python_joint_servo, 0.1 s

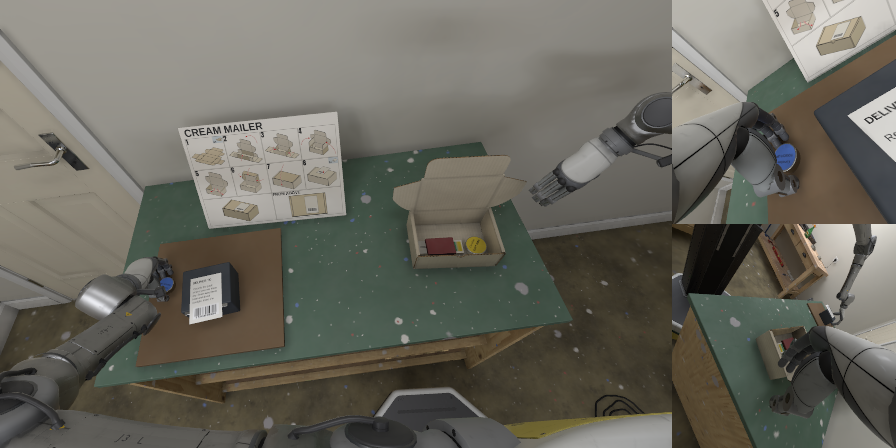R joints 69 70 -72 102 123 -61 -90, 601 -252 166, 25 9 -96, -50 86 -4, 45, tips 14 20 134, 25 81 136, 7 81 135, -11 82 131. L joints 23 93 -73 84 59 -3 48, 491 742 28, 2 0 -100, -97 -22 -2, 53, tips 13 -14 134, 25 -87 135, 6 -81 135, -12 -85 132. Torso joints 797. Base. Camera 133 251 823, 54 3 -84, -4 -100 -6
right.servo_j([1.199, 1.215, -1.257, 1.786, 2.144, -1.064, -1.574])
right.gripper.move(0.045)
right.move_thumb(0.014, 0.020, 0.134)
right.move_index(0.025, 0.081, 0.136)
right.move_middle(0.007, 0.081, 0.135)
right.move_ring(-0.011, 0.082, 0.131)
left.servo_j([0.404, 1.620, -1.273, 1.462, 1.033, -0.059, 0.832])
left.gripper.move(0.053)
left.move_thumb(0.013, -0.014, 0.134)
left.move_index(0.025, -0.087, 0.135)
left.move_middle(0.006, -0.081, 0.135)
left.move_ring(-0.012, -0.085, 0.132)
torso.move(0.797)
base.move(0.000, 0.000, 0.000)

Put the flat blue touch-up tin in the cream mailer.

right.servo_j([1.201, 1.214, -1.256, 1.785, 2.144, -1.066, -1.572])
right.gripper.move(0.046)
right.move_index(0.025, 0.082, 0.136)
right.move_middle(0.007, 0.082, 0.135)
right.move_ring(-0.011, 0.083, 0.131)
left.servo_j([0.406, 1.615, -1.275, 1.455, 1.032, -0.054, 0.832])
left.gripper.move(0.035)
left.move_thumb(0.014, -0.018, 0.134)
left.move_index(0.025, -0.082, 0.135)
left.move_middle(0.006, -0.077, 0.135)
left.move_ring(-0.012, -0.079, 0.132)
torso.move(0.796)
